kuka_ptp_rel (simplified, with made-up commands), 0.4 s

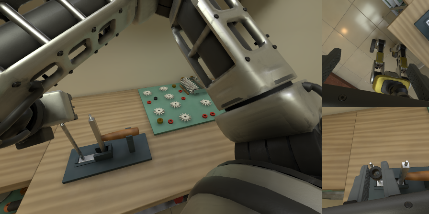R joints 128 13 -105 122 -103 96 124, 416 -54 1086, 74 -27 -62, -34 -94 1, 20. L joints -21 147 56 75 140 -115 36, 366 234 1301, 0 0 -100, 0 -100 0, 110. Torso joints 383. Base. Head -46 37. Camera 101 -62 1271, 56 -57 -60, -72 -70 0

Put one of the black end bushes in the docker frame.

R: PTP_REL {A1 0.00, A2 -1.86, A3 0.49, A4 -0.89, A5 0.60, A6 0.26, A7 0.56}
R: GRIP(12.1)
L: PTP_REL {A1 0.00, A2 -0.06, A3 -0.02, A4 -0.02, A5 -0.03, A6 -0.02, A7 -0.06}
